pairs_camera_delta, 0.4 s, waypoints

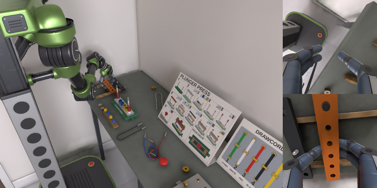R -236 -64 1633, 4 82 57, -86 31 -39, 30, tips 0 -23 144, 12 24 146, -12 24 146. L -403 5 1552, 3 82 57, 59 -47 65, 33, tips 0 26 146, 12 -25 146, -12 -25 146. Base. Camera 1679, -4 -82 -57

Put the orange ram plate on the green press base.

R: position x=-1 y=-68 z=-50 rotation rx=-0.1 ry=+0.8 rz=+0.4 grip=-14 thumb thumb_x=+0 thumb_y=+22 thumb_z=-9 index index_x=+0 index_y=-19 index_z=-6 middle middle_x=+0 middle_y=-20 middle_z=-7 | L: position x=+0 y=+0 z=+0 grip=-1 index index_x=+0 index_y=+0 index_z=+0 middle middle_x=+0 middle_y=+0 middle_z=+0 | base forward=+0 left=+0 turn_left=+0.0
